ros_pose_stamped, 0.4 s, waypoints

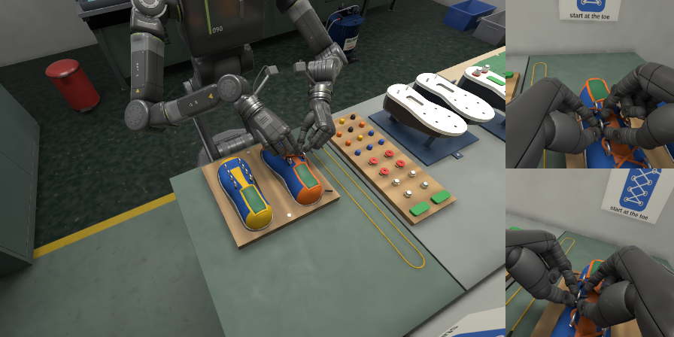R 570 -33 100, 34 43 -84, 93 -7 35, 4, tips 15 33 125, 16 60 125, 7 44 75, -9 40 66, -22 39 59. L 573 -8 90, 15 -68 -72, -99 -6 -15, 0, tips 14 -39 124, 16 -55 125, 6 -45 66, -10 -42 58, -22 -41 53. Base. Camera 928 -312 604, -56 24 -80, 45 89 -4
right_pose: {position: {x: 0.5703, y: -0.0334, z: 0.0996}, orientation: {x: -0.674, y: -0.681, z: -0.285, w: 0.029}}
right_gripper: {position: 0.0040}
right_thumb: {thumb_x: 0.0149, thumb_y: 0.0328, thumb_z: 0.1245}
right_index: {index_x: 0.0156, index_y: 0.0600, index_z: 0.1251}
right_middle: {middle_x: 0.0067, middle_y: 0.0436, middle_z: 0.0746}
right_ring: {ring_x: -0.0095, ring_y: 0.0404, ring_z: 0.0657}
right_little: {little_x: -0.0216, little_y: 0.0390, little_z: 0.0593}
left_pose: {position: {x: 0.5728, y: -0.0085, z: 0.0902}, orientation: {x: 0.656, y: -0.656, z: 0.315, w: 0.201}}
left_gripper: {position: 0.0000}
left_thumb: {thumb_x: 0.0145, thumb_y: -0.0392, thumb_z: 0.1243}
left_index: {index_x: 0.0162, index_y: -0.0547, index_z: 0.1254}
left_middle: {middle_x: 0.0065, middle_y: -0.0448, middle_z: 0.0658}
left_ring: {ring_x: -0.0099, ring_y: -0.0421, ring_z: 0.0579}
left_little: {little_x: -0.0216, little_y: -0.0411, little_z: 0.0529}
base: {forward: 0.0000, left: 0.0000, turn_left: 0.000}

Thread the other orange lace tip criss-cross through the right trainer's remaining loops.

right_pose: {position: {x: 0.5704, y: -0.0333, z: 0.1000}, orientation: {x: -0.673, y: -0.681, z: -0.285, w: 0.029}}
right_gripper: {position: 0.0000}
right_thumb: {thumb_x: 0.0149, thumb_y: 0.0392, thumb_z: 0.1246}
right_index: {index_x: 0.0156, index_y: 0.0560, index_z: 0.1261}
right_middle: {middle_x: 0.0066, middle_y: 0.0437, middle_z: 0.0747}
right_ring: {ring_x: -0.0095, ring_y: 0.0405, ring_z: 0.0657}
right_little: {little_x: -0.0207, little_y: 0.0387, little_z: 0.0595}
left_pose: {position: {x: 0.5728, y: -0.0087, z: 0.0900}, orientation: {x: 0.656, y: -0.656, z: 0.315, w: 0.200}}
left_thumb: {thumb_x: 0.0157, thumb_y: -0.0472, thumb_z: 0.1219}
left_index: {index_x: 0.0170, index_y: -0.0477, index_z: 0.1230}
left_ring: {ring_x: -0.0100, ring_y: -0.0422, ring_z: 0.0576}
left_little: {little_x: -0.0212, little_y: -0.0412, little_z: 0.0529}
